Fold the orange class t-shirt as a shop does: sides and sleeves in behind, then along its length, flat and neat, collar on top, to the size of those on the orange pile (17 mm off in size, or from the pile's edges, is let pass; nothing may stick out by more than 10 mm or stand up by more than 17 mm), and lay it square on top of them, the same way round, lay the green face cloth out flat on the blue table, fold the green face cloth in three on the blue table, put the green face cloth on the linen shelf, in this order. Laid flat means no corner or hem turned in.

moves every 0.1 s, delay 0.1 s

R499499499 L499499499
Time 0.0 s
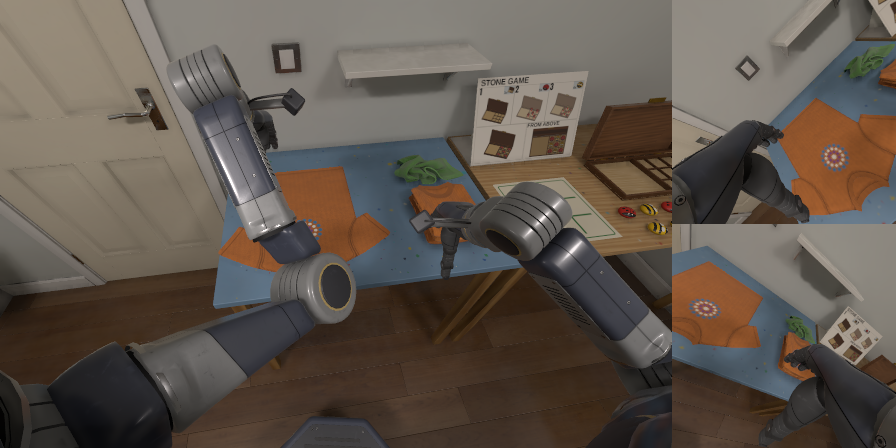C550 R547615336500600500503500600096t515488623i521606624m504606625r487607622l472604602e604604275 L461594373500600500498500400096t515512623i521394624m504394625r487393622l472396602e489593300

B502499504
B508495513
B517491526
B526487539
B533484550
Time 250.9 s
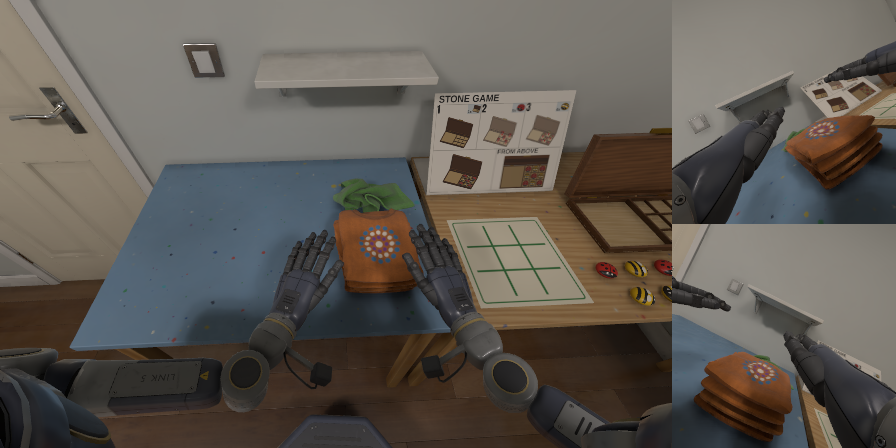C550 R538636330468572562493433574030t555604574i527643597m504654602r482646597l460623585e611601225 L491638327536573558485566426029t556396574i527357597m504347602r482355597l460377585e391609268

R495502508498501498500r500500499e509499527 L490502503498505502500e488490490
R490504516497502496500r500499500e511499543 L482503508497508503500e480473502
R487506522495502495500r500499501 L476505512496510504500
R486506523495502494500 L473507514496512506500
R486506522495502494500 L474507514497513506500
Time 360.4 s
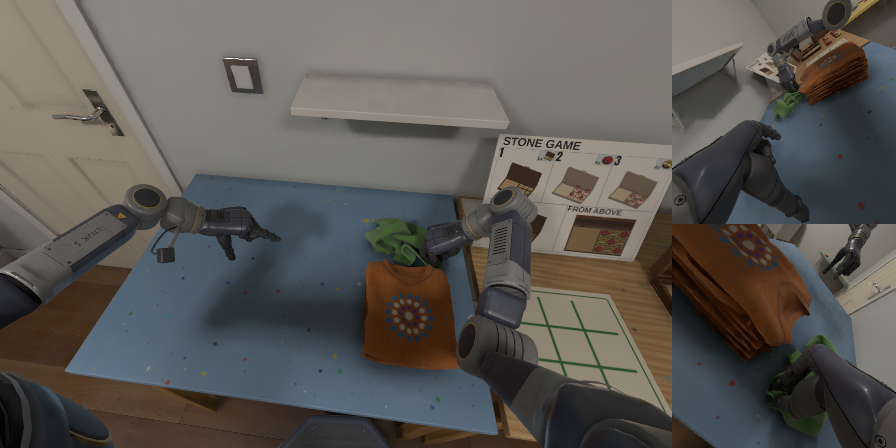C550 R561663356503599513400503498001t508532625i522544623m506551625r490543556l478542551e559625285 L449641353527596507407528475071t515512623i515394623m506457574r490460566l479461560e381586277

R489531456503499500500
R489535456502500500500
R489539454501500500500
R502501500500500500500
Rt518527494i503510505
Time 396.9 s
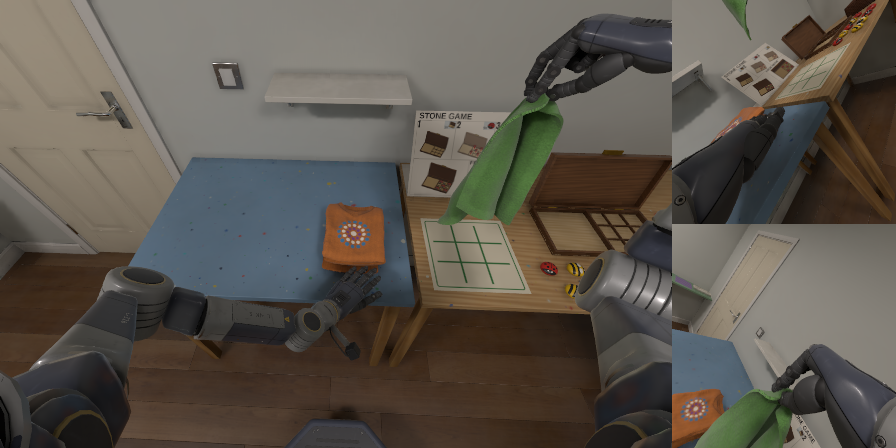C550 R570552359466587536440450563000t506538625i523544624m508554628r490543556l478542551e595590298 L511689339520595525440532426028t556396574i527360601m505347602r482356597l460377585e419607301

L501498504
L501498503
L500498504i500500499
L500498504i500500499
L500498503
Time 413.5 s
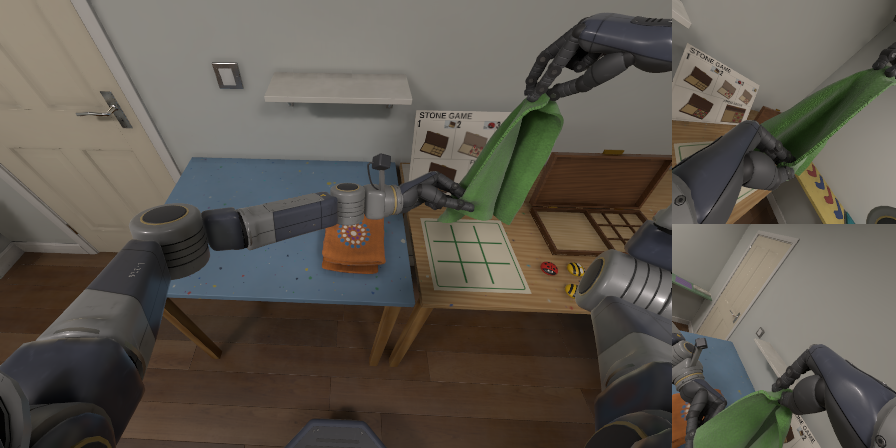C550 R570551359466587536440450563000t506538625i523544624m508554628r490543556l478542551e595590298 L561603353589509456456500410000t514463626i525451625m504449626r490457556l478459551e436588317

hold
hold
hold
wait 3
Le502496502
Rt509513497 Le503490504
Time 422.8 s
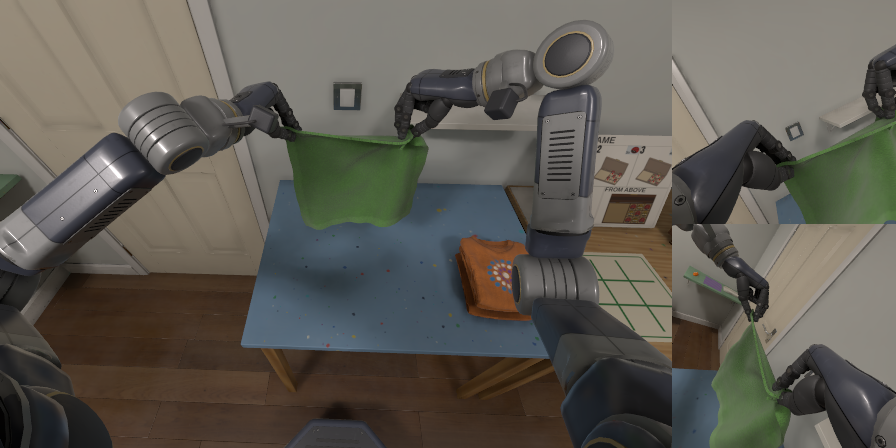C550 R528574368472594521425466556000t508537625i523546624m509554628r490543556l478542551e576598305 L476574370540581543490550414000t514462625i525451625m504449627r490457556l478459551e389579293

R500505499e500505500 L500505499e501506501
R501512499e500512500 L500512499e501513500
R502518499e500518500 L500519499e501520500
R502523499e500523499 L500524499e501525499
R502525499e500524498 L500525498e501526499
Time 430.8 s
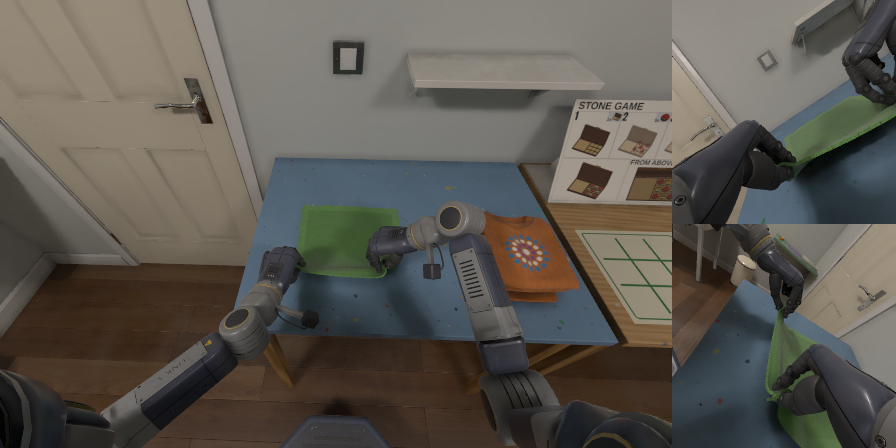C550 R524652347496600501405496532000t508537625i523546624m509553628r490543556l478542551e567630272 L474652347517583553491555417000t513462625i525451625m504449627r490457556l478459551e405624245

R502501498500499499500 L499503497
R502503496500498499500 L499505495500500501500e495497502
R503505494500498499500 L499507493e493496503
R503505493499498499500 L500509492500500501500e494497502
R503506492499497498500 L499510491e495497501
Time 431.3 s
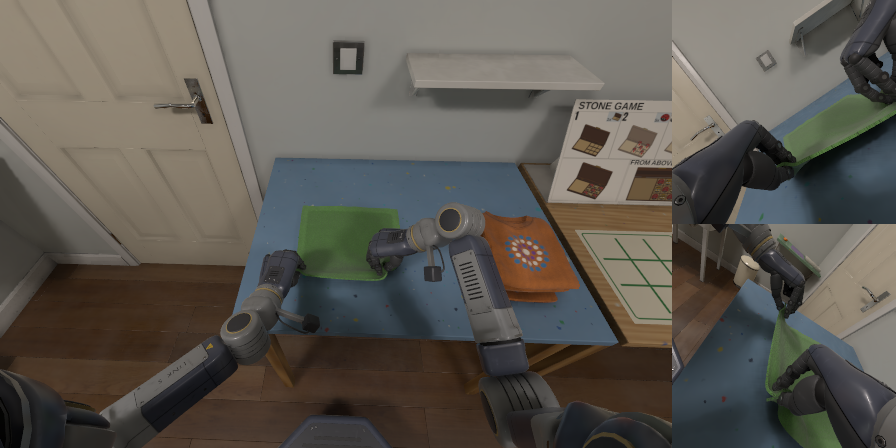C550 R524654345497600501404497529000t508537625i523546624m509553628r490543556l478542551e566630270 L475654345517583553491555417000t513462625i525451625m504449627r490457556l478459551e403623245

R503506492500496498500 L499510491500500501500e495496501
R503506492500497499500 L499509492e495496503
R503505493500498499500 L500508492501499501500e495496504
R503504495500498499500 L499507493e495497505
R503503496500498499500 L498506495500500501500e495497505
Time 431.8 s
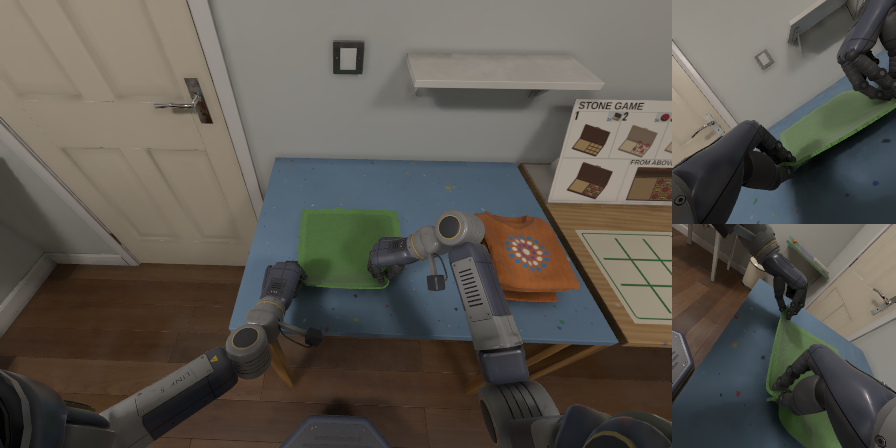C550 R525657341499600500403499524000t508537625i523546624m509553628r490543556l478542551e566631268 L475658341515582554491556418000t513462625i525451625m504449627r490457556l478459551e401621246

Le497497504
hold
hold
hold
R500499499 L500499499500500500500
hold
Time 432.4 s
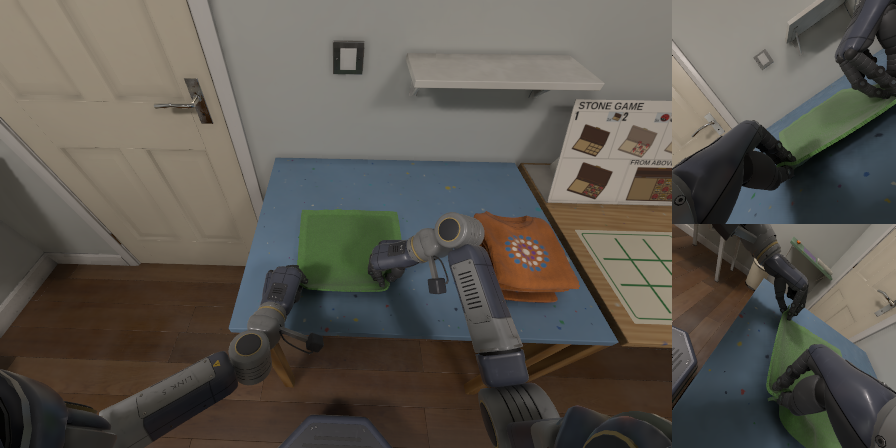C550 R525658341500600500403500523000t508537625i523546624m509553628r490543556l478542551e566631267 L475659340515583554491556418000t513462625i525451625m504449627r490457556l478459551e400621247

hold
hold
R500499499 L500499499
hold
L500500499
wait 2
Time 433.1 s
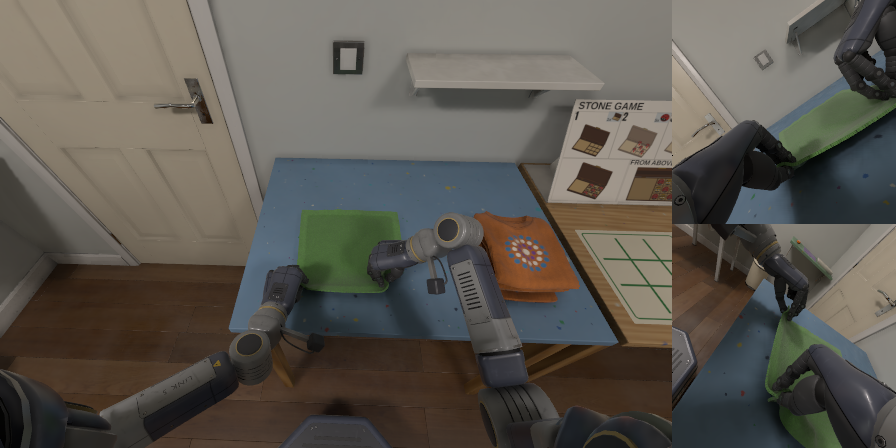C550 R525658340500600500403500523000t508537625i523546624m509553628r490543556l478542551e566631267 L476659340515583554491556418000t513462625i525451625m504449627r490457556l478459551e400621247

hold
Rt508521493i498494498m497487493 Lt503479492i497508496m501509494
Rt508508497i501505501m498499496r500499502l501499502 Lt503488496i499499500m501502497r500501502l500500501
Rt507491500i502521502m498515499r500499505l500499504 Lt502502498i500490500m502491498r500502507l501502506
Rt506481500i502526501m498519498r500497509l501498508 Lt501508499i500485501m501487499r500502506l501502505
Rt505479500i501524500m498519498 Lt501511500i499486499m501487500l500501503
R500500499t501486500i499513499 Lt500509500m500492500r500500502l500500502
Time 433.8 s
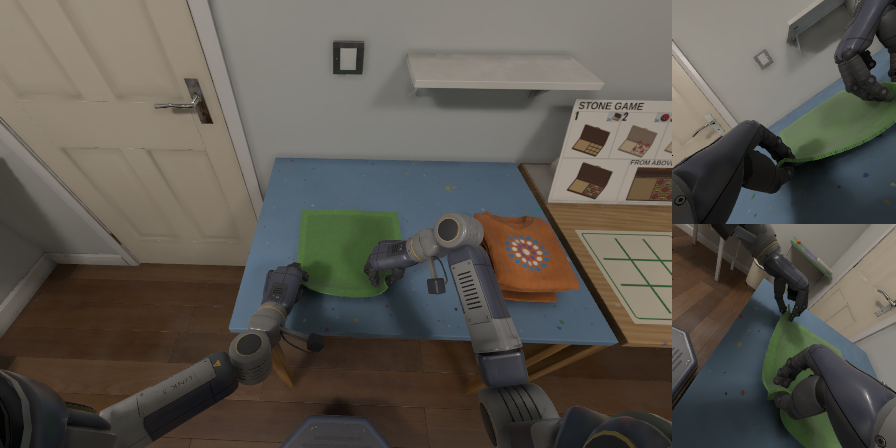C550 R525658340500600500403500523027t514526625i525567626m507568626r490541563l479540557e566631267 L476659340515583554491556418011t515466624i524441626m507439625r490459562l479461556e400621247

Rt500496499m499505499r500500502 Lt500503500i499496499m500498500r500500502
Ri499500500m500501500l500500501 Li500499500
Rt500501500m500499500 Li500501500r500500502l500500502
Lr500500502
hold
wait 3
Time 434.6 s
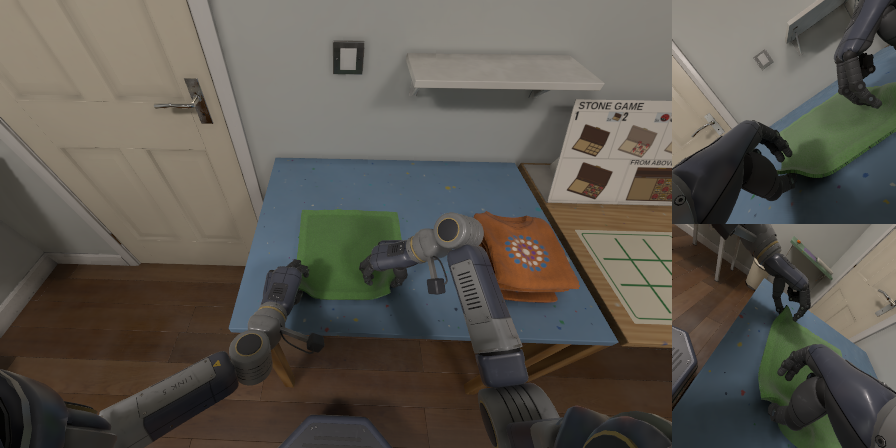C550 R525658340500600500403500523041t515519624i524575626m506575625r490540566l479539560e566631267 L476659340515583554491556418021t515471624i524435625m507435625r490460566l478460559e400621247

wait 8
L501499500
L501499500500500501500
L501500499
hold
hold
R503494499t500499500i500501500m500501500 L497501495t500503500i500497500m500497500
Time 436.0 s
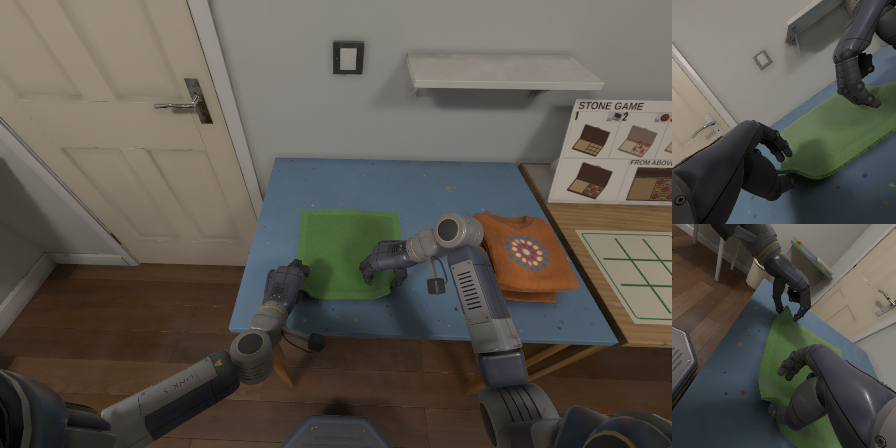C550 R525658340500600500403500523041t515519624i524575626m506575625r490540566l479539560e566631267 L476659340515583554490556417021t515471624i524435625m507435625r490460566l478460559e401621247

R506488500 L493502491t500511500i500488500m500489500e490492502
R507484499499500500500 L493501488500499499500t500511500i500489500e486488507
R507483498499501500500 L495499486e486487510
R507483497500504500500 L496497487499500500500e487488509
R506485495500508500500 L497495488497500501500t500503500e489490508
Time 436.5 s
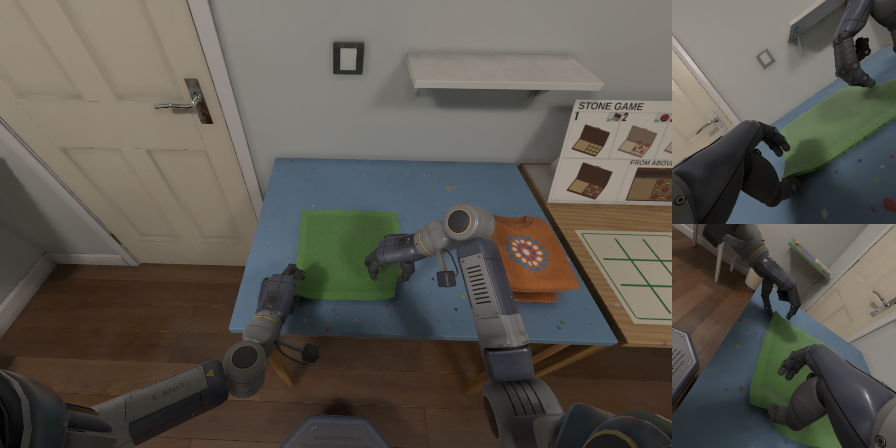C550 R529650340500600500403500525043t515518624i524576626m506576625r490540566l479539560e567630269 L473659334515583554491555417042t515482624i524424625m507424625r490460566l478460559e394615250

R506486494500512500500 L498492489495500502500t500501500
R506488494500515500500 L499490490493501502500
R505490494500516500500 L499489493493501502500
R505492494500516500500 L499489496493500502500
R505494495500515500500 L500490498493500502500
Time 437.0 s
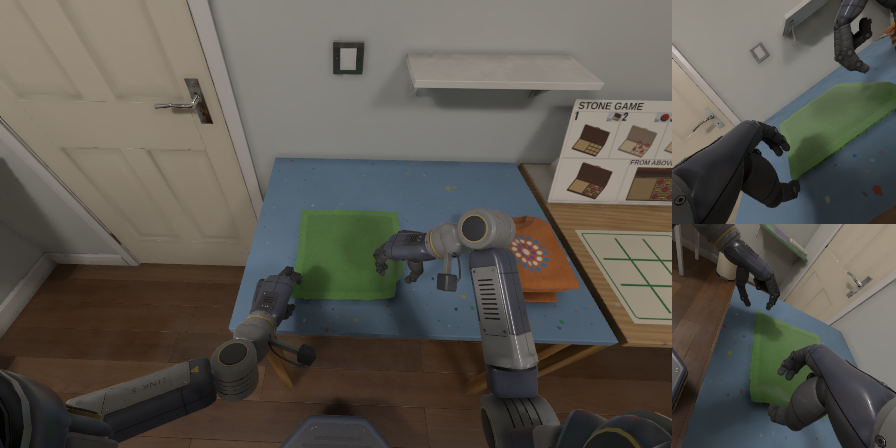C550 R532644337500600500414500551043t515518624i524576626m506576625r490540566l479539560e565633263 L472654330512589543489544411044t515483624i524424625m507424625r490460566l478460559e390611254

R505495495500514500500 L501491499494501502500
R504495496500514500500 L501491500494500502500
R504496496501514500500 L500491501494500502500
R504496495501513500500 L500490501494500502500
R504496495501513500500 L500490501494500502500
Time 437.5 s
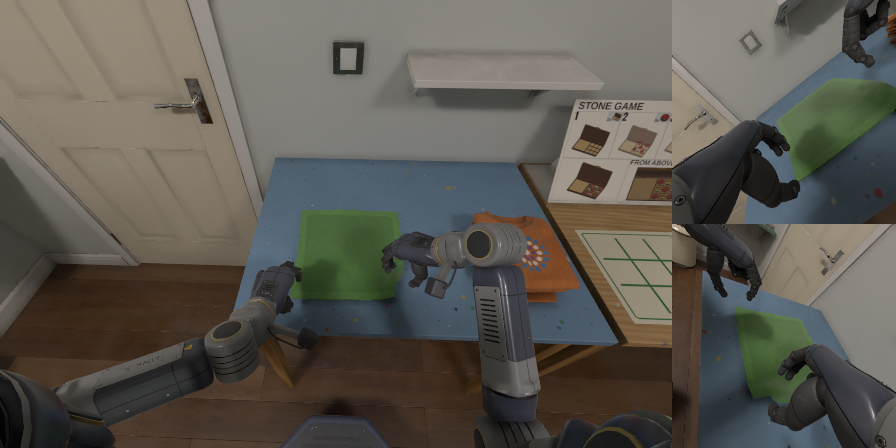C550 R534642335499600501430499572043t515518624i524576626m506576625r490540566l479539560e561635257 L472650330509594532487533406044t515483624i524424625m507424625r490460566l478460559e390610259

R504497496501513501500 L501490501495501502500e505503507
R504497496502513501500 L501490501495501503500e507506505
R504497495502513501500 L501490501494500503500e507505509
R503498496502513501500 L501491501494500502500e507503513
R502499497501513501500 L501491502494500502500e506502514
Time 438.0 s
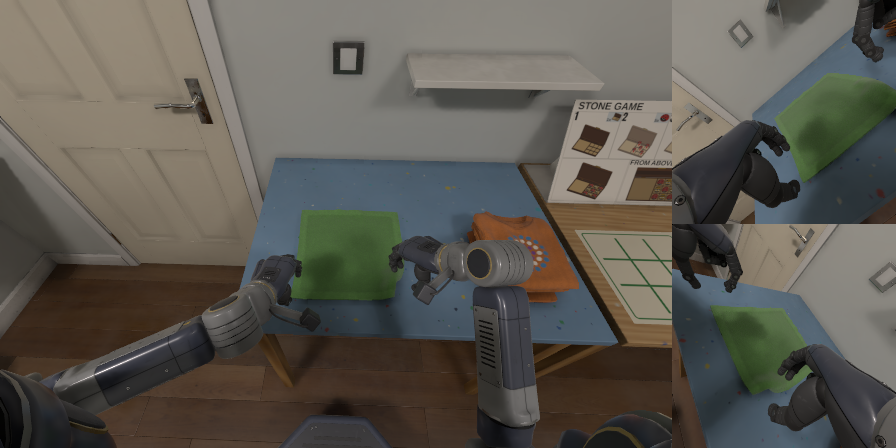C550 R536640334498600504451496587043t515518624i524576626m506576625r490540566l479539560e556636249 L472645331505598521485521403044t515483624i524424625m507424625r490460566l478460559e393612264

R502499497501511501500 L501491503495500503500
R502499497501509500500 L501493502496500502500
R501499498501507500500 L500495501497500501500
R500499498 L500497500
hold
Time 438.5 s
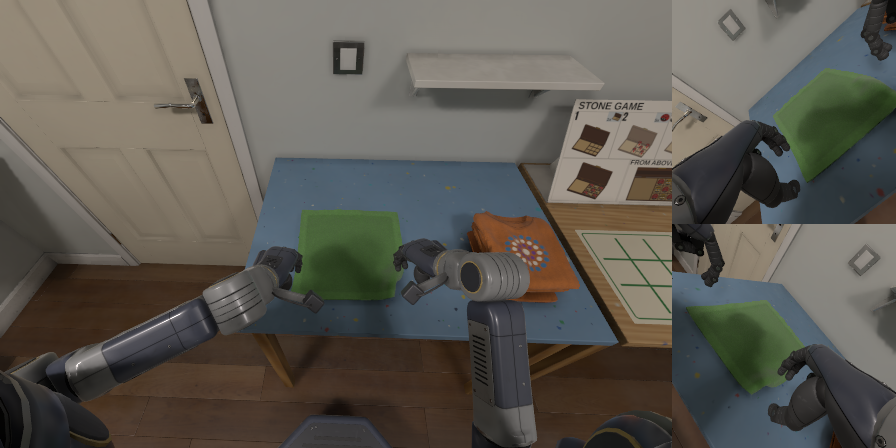C550 R536640333498600506465494593043t515518624i524576626m506576625r490540566l479539560e554636245 L472642332503599514484514402044t515483624i524424625m507424625r490460566l478460559e395612270

R501500499501500500500
hold
hold
R494501502499504500500t500501500i500499500
R488504505498509500500t500506499i500497499m500498499r500500499l500500499
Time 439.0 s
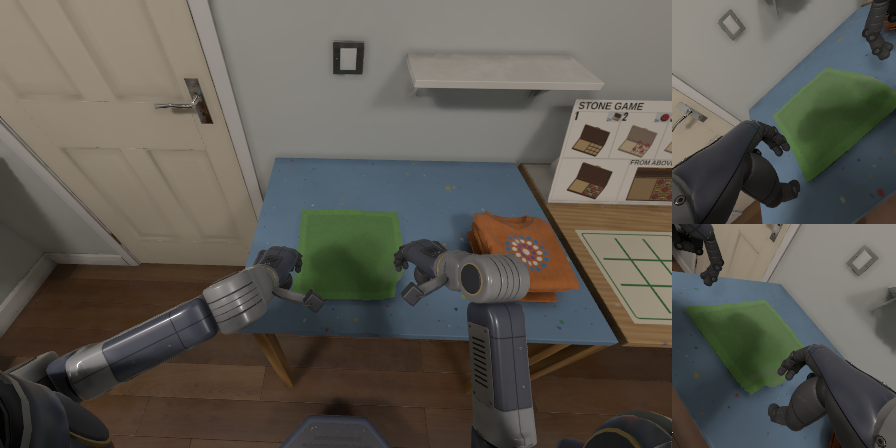C550 R536640333498600506467494594043t515518624i524576626m506576625r490540566l479539560e554636245 L472642332503599514485514402044t515483624i524424625m507424625r490460566l478460559e395612270

R483508507497512499500t500501500i500499500m499500500r500499500l501500500
R480511508497514499500t500505500i500497500m500497500r500500499l500500499
R480512509498513500500t500498500i500501500m500499500r500500501l500500501
R483513508499512500500m500499500
R485515506499509500500i500501500
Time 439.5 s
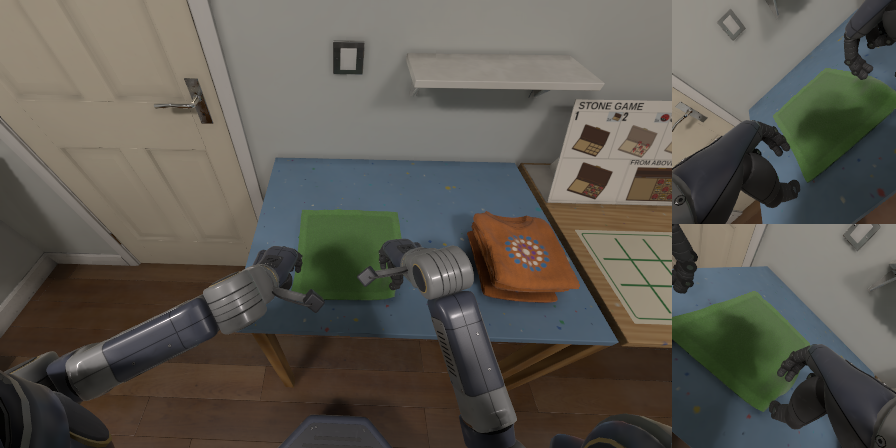C550 R526646338500600501490499600039t515520624i524574625m506574625r490540566l478539560e556636250 L472642332503599514485514402044t515483624i524424625m507424625r490460566l478460559e395612270

R487516505499506500500
R490517504499504500500
R492518503
R494519502
R495519501
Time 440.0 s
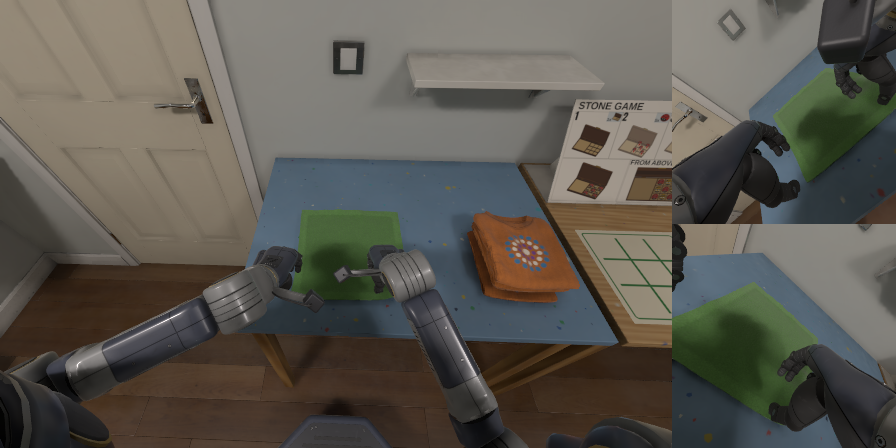C550 R520656340500600499497501600040t515519624i524574625m506574625r490540566l478539560e556636251 L472642332503599514485514402044t515483624i524424625m507424625r490460566l478460559e395612269

R497515500
R499511500
R500506500
hold
hold
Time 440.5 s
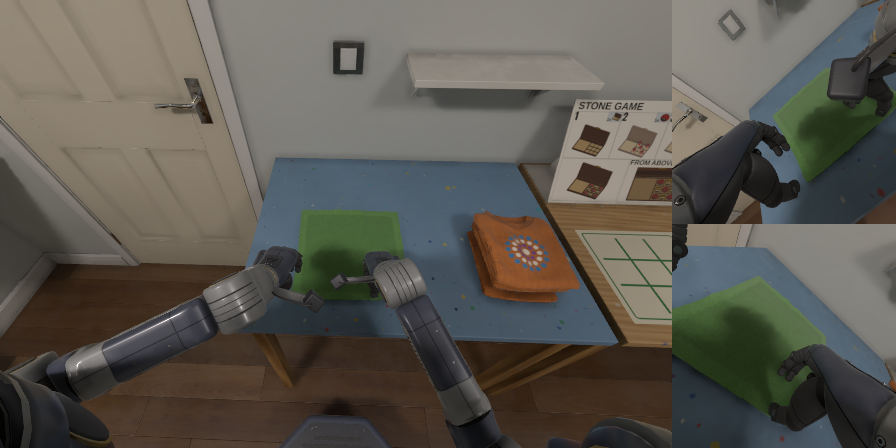C550 R519662341500600500497500600040t515519624i524574625m506574625r490540566l478539560e555636249 L472642332503599514485514402044t515483624i524424625m507424625r490460566l478460559e395612270

hold
R500500499
R500502499
R500504499
R501504499
R501505499
Rt500500501
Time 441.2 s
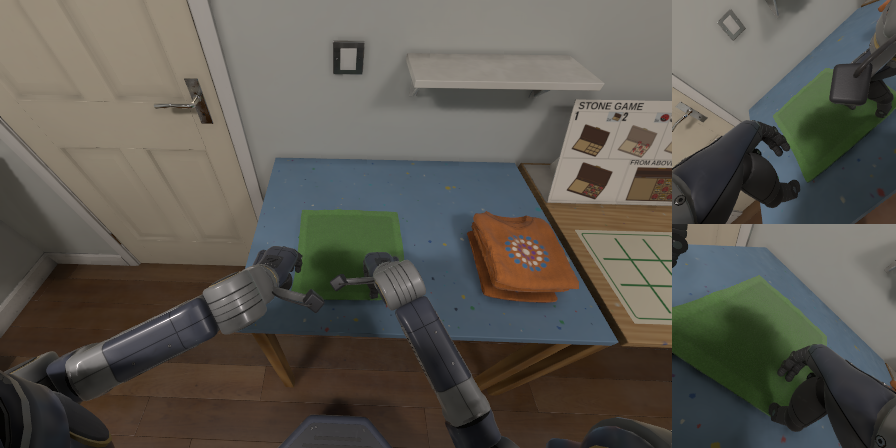C550 R519663341500600500496500600040t515519624i524574625m506574625r490540566l478539560e555636249 L472642332503599514485514402044t515483624i524424625m507424625r490460566l478460559e395612270

R501505498t500501501i500501500m501501501
hold
Rm501502501
hold
Rm500502501
R500505499t500506500i500496501m500496501
R500505500i500496500
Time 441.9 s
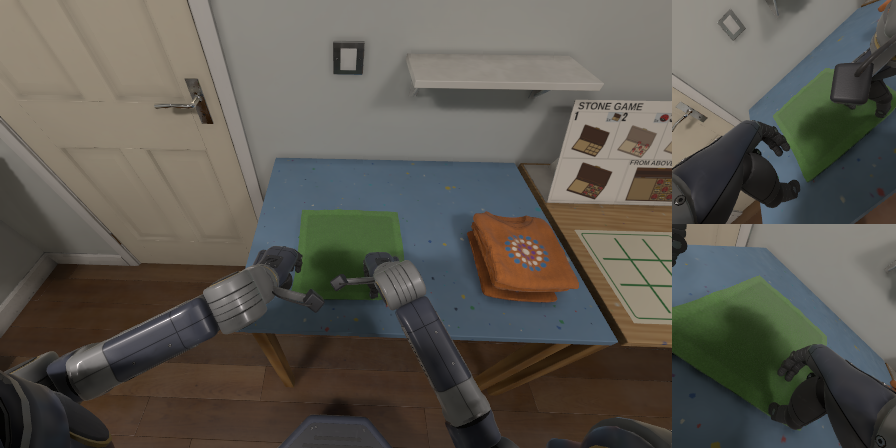C550 R519663341500600500497500600039t515519625i524574625m507573625r490540566l478539560e555636249 L472642332503599514485514402044t515483624i524424625m507424625r490460566l478460559e395612270

R501504501i500495500m500495500
R501504501t500507500i500493500m500494500
Rm500494500
R500504500t500506500i500494500m500495500
R500504501t500507500i500493500m500494500
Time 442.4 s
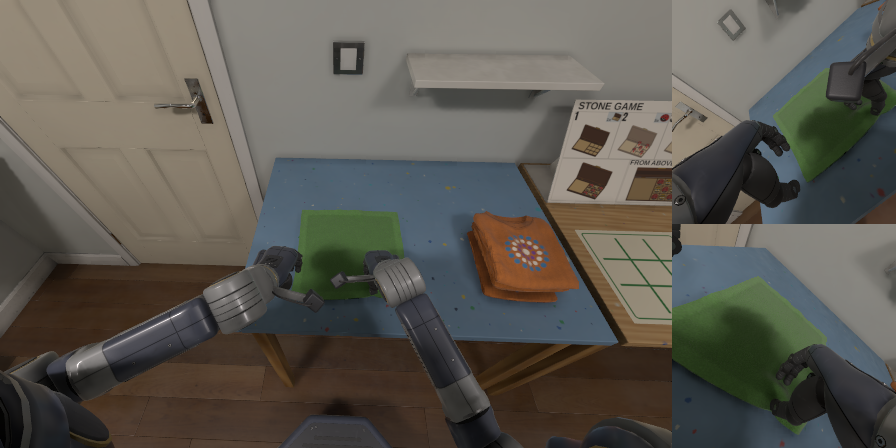C550 R519663343500600500497500600025t515526625i524566626m507565625r490540566l478539560e556636251 L472642332503599514485514402044t515483624i524424625m507424625r490460566l478460559e395612270

Rt500507500i500493500m500495500
R501504501t501508499i500493499m500495500
R501504501t501509499i500492499m500495500
R501504501t501509499i500493499m500495500
R500504501i500494500m500495500
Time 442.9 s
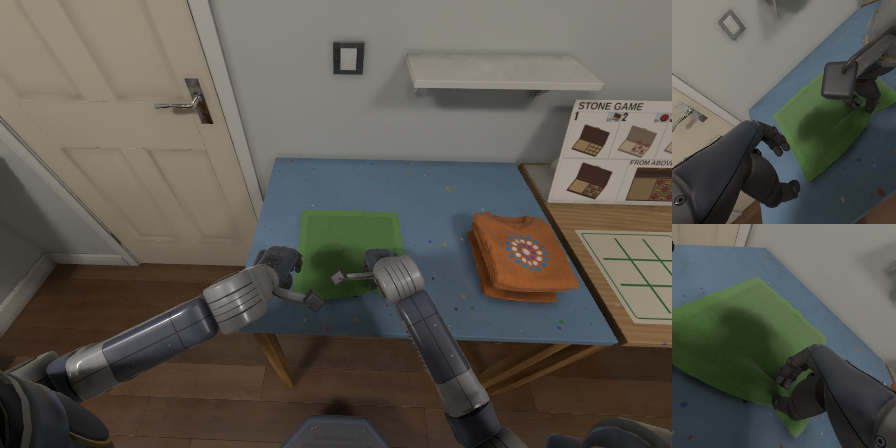C550 R519663344500600500497500600009t515533625i524556626m507557625r490540566l478539560e556636252 L472642332503599514485514402044t515483624i524424625m507424625r490460566l478460559e395612270

R500504501t500507499i499494500m500495500
R500504500t500502499i499494500m500495500
R500505500i499493499m500494500
Rm500494500
R500504498t500505499i500497499m500496500
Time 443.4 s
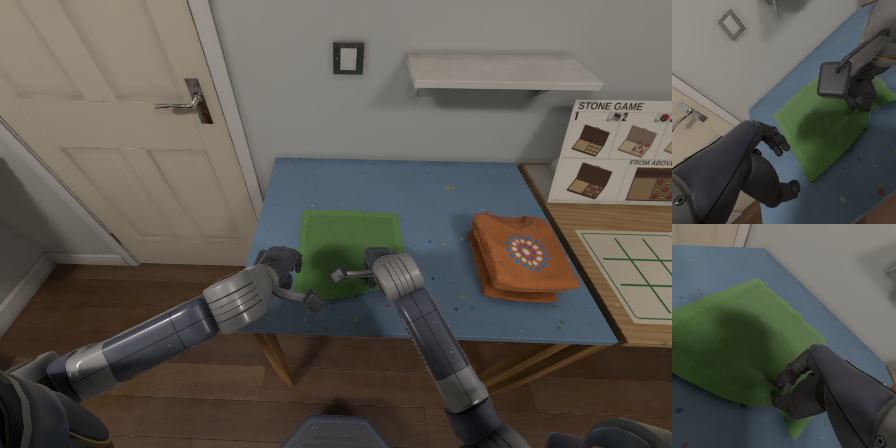C550 R519663345500600500497500600004t515531625i524550626m507551626r490540566l478539560e556636253 L472642332503599514485514402044t515483624i524424625m507424625r490460566l478460559e395612270

Rt501513497i499495498m499498498r500500499l500500499
Rt501519494i497492497m499495496r500500497l501500497
Rt502524492i496489496m499493495
Rr500500497
Rr500500497l501500497
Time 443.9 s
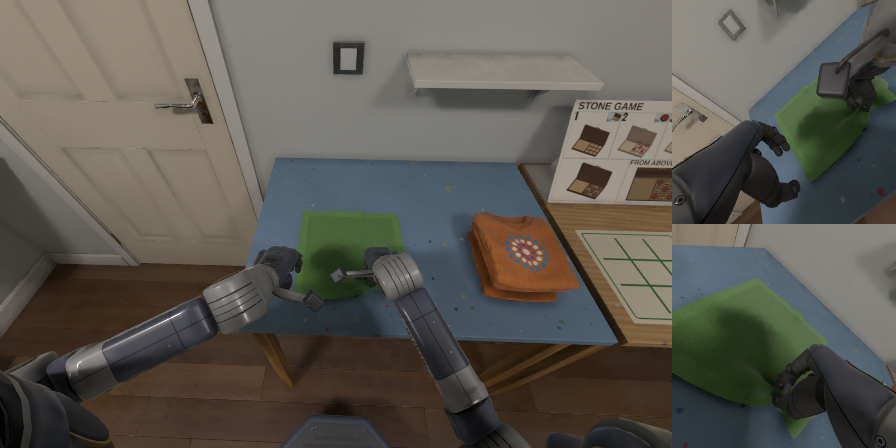C550 R519663345500600500497500600002t515533625i524550626m507550625r490540563l479539557e556636253 L472642332503599514485514402044t515483624i524424625m507424625r490460566l478460559e395612270

Rr500500497
Rr500500497
R500498500499500500500r500500497l500500498
R500496500497500500500l500500498
R500491501495501500500r500501497l500500498
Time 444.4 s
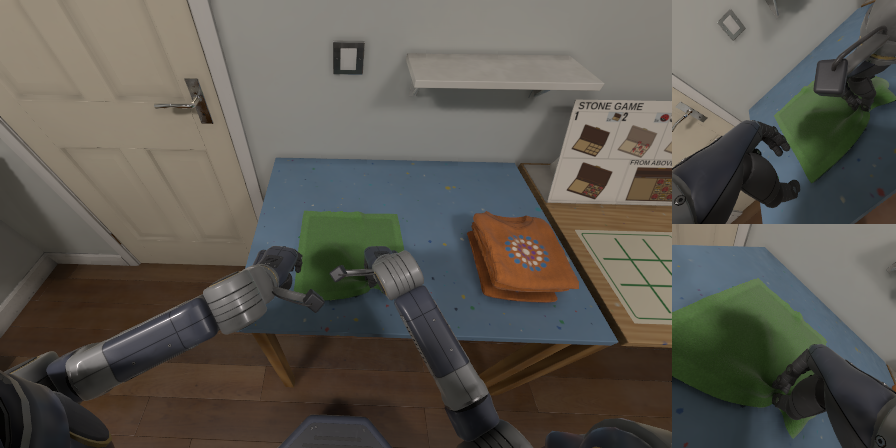C550 R519662345500600498497502600002t515533625i523549625m507550625r490540559l479540554e557635255 L472642332503599514485514402044t515483624i524424625m507424625r490460566l478460559e395612270

R500485503493501499500l500501498
R499481505492500499500
R499481506491500500500r499501499
R499482508491500500500l500501499
R499483509492500500500r499501499
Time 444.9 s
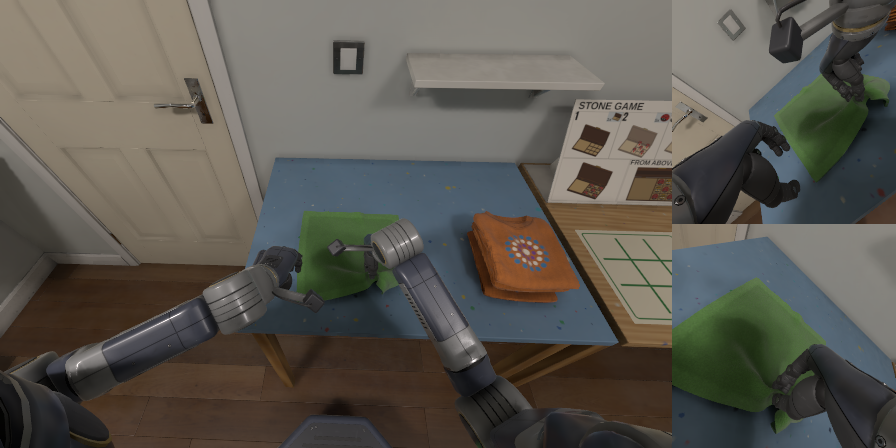C550 R518653348501598483498517598002t515533625i523549625m507550625r490541557l479541552e559631272 L472642332503599514485514402044t515483624i524424625m507424625r490460566l478460559e395612269

R500485508493500500500r500501499l500501499
R500489506494500500500r500502499
R500493504496500500500
hold
hold
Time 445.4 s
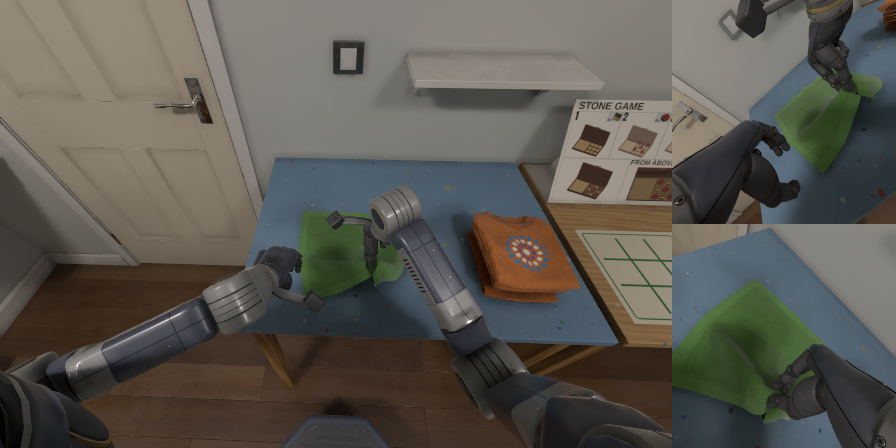C550 R518648350501596474498526596002t514532625i523549625m507550625r490543556l478542551e558626281 L472642332503599514485514402044t515483624i524424625m507424625r490460566l478460559e395612269

hold
hold
hold
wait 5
R501499499
R505499498
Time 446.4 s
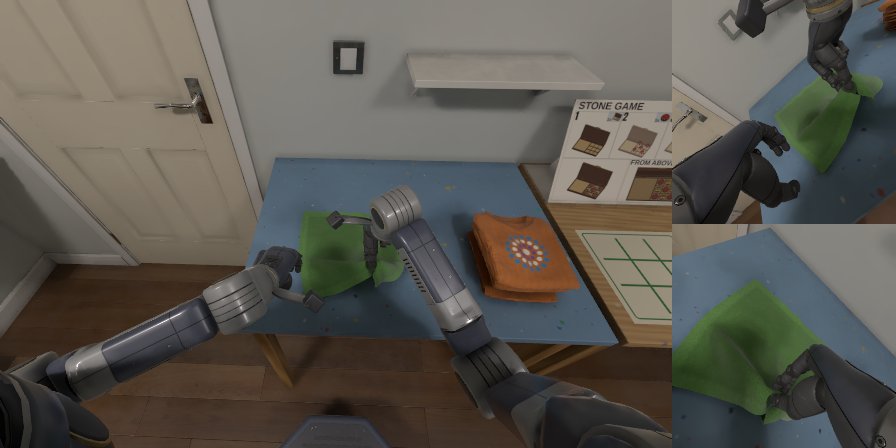C550 R518648350501596474498526596002t514532625i523549625m507550625r490543556l478542551e558627281 L472642332503599514485514402044t515483624i524424625m507424625r490460566l478460559e395612269

R510500497
R514501497499499500500
R516502497
R513503496499500501500
R508504496498500501500
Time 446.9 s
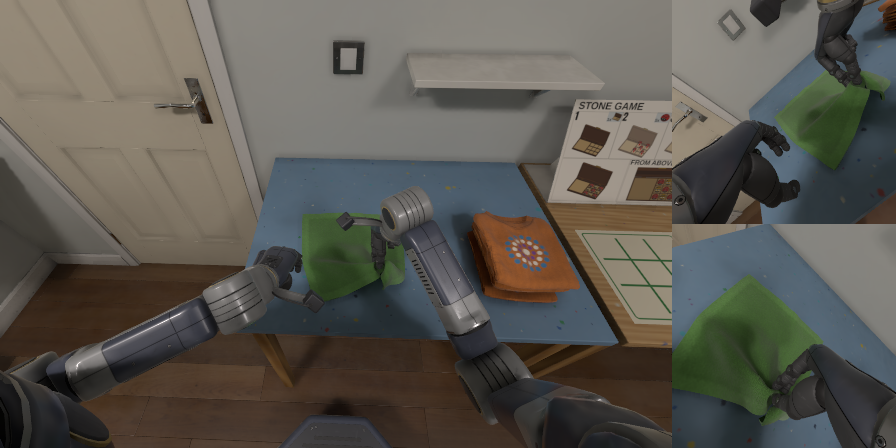C550 R524649349501596473497527596002t514532625i523549625m507550625r490543556l478542551e560628278 L472642332503599514485514402044t515483624i524424625m507424625r490460566l478460559e395612269

R504506495497500500500
R501508495496500499500
R498509496496500499500
R495509498497500500500
R491507499
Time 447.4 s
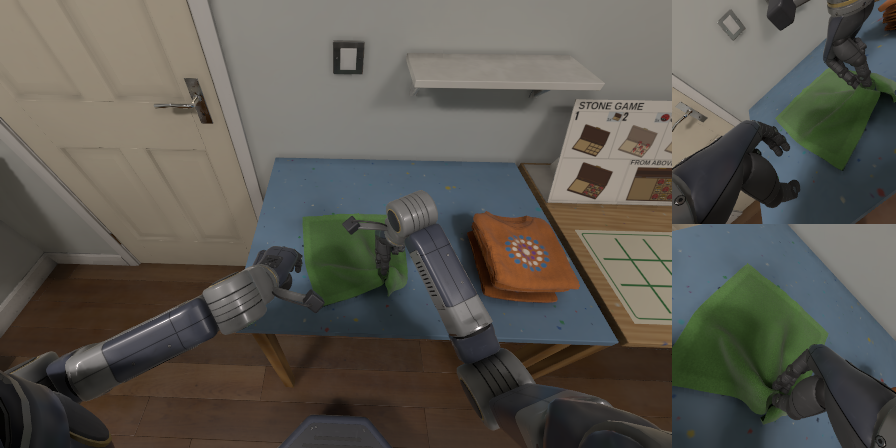C550 R525653347501594467497533594002t514532625i523549625m507550625r490543556l478542551e560628278 L472642332503599514485514402044t515483624i524424625m507424625r490460566l478460559e395612269

R489505499
R488504499
R487504499
R487505500
R488505499
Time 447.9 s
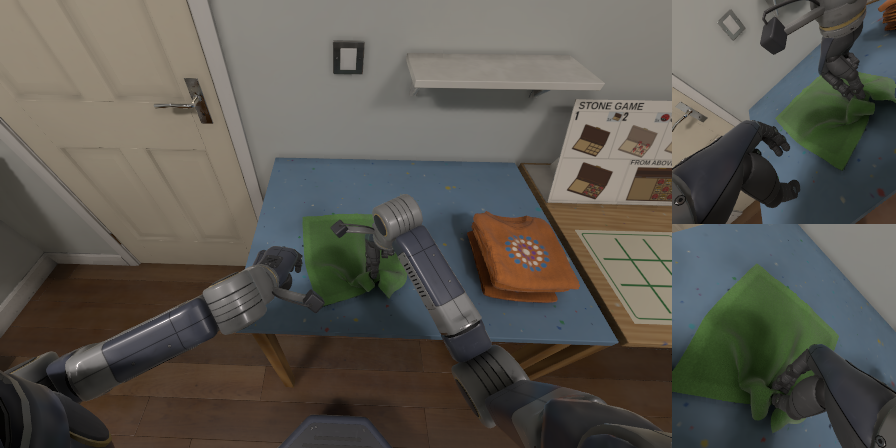C550 R518656347501594466497534594002t514532625i523549625m507550624r490543556l478542551e558628279 L472642332503599514485514402044t515483624i524424625m507424625r490460566l478460559e395612269

R489504498
R491504498
R492504499
R495503499
R498501499
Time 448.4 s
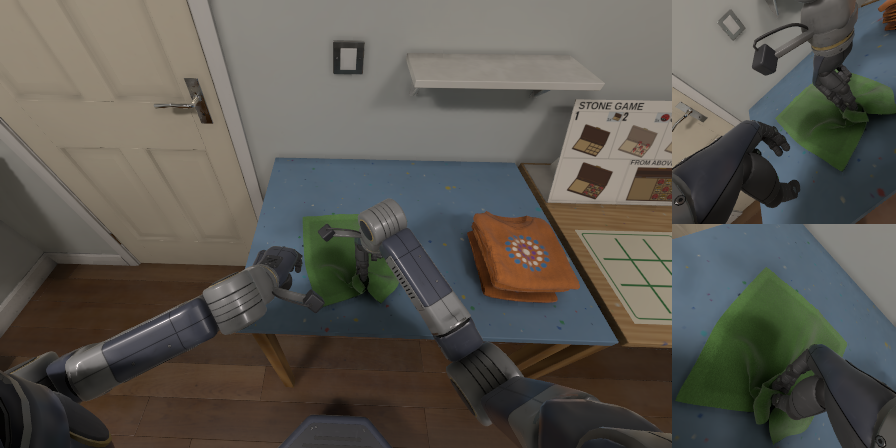C550 R513659347501594466497534594002t514532625i523549625m507550624r490543556l478542551e556628280 L472642332503599514485514402044t515483624i524424625m507424625r490460566l478460559e395612269

hold
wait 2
Rt502516495i499498499m499499499r500499502l500499501
R500499499t501502498i501511501m499511500r500499503l501498506
Rt501493499i501520501m500518501r500498508l501498505
Rt501490499i501519500m499519501r500499505l501499507
